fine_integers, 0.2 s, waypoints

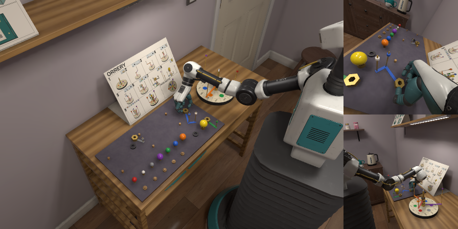R 555 -119 826, -27 10 -96, 35 94 0, 21, tips 17 22 107, 17 72 108, 6 43 74, -10 40 66, -21 39 59. Base. Camera 152 788 1902, 31 -59 -75, -88 -47 0
55489,-11860,82629,-5106,-28041,-739,2094,1696,2179,10680,1661,7205,10756,631,4341,7393,-983,3992,6617,-2092,3851,5906,0,0,0

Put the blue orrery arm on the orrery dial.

55297,-11850,81470,-5104,-28026,-741,2082,1694,2186,10678,1649,7275,10747,632,4375,7324,-991,3999,6573,-2137,3873,5855,-5,8,-4
